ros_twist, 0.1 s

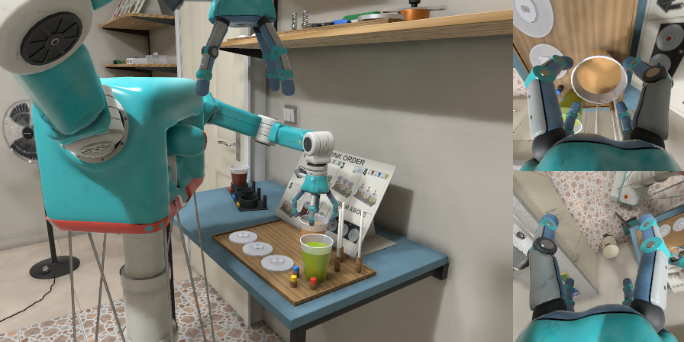R 302 -348 527, 0 0 -100, 54 84 0, 126, tips 0 -73 123, 72 0 123, 0 72 123, -72 0 123. L 435 214 132, -1 0 -100, 17 98 0, 90, tips 0 51 123, 52 0 123, 0 -52 123, -53 0 123. Base. Camera 374 -874 549, -10 96 -25, 99 10 0

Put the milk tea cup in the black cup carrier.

right_twist: {linear: {x: 0.000, y: 0.000, z: 0.000}, angular: {x: 0.00, y: 0.00, z: 0.00}}
right_gripper: {position: 0.126}
right_thumb: {thumb_x: 0.000, thumb_y: 0.000, thumb_z: 0.000}
right_index: {index_x: 0.000, index_y: 0.000, index_z: 0.000}
right_middle: {middle_x: 0.000, middle_y: 0.000, middle_z: 0.000}
right_ring: {ring_x: 0.000, ring_y: 0.000, ring_z: 0.000}
left_twist: {linear: {x: 0.009, y: 0.000, z: -0.095}, angular: {x: 0.00, y: 0.00, z: 0.00}}
left_gripper: {position: 0.077}
left_thumb: {thumb_x: 0.000, thumb_y: 0.000, thumb_z: 0.000}
left_index: {index_x: -0.034, index_y: 0.000, index_z: 0.000}
left_middle: {middle_x: 0.000, middle_y: 0.031, middle_z: 0.000}
left_ring: {ring_x: 0.038, ring_y: 0.000, ring_z: 0.000}
cmd_vel: {linear: {x: 0.000, y: 0.000}, angular: {z: 0.00}}
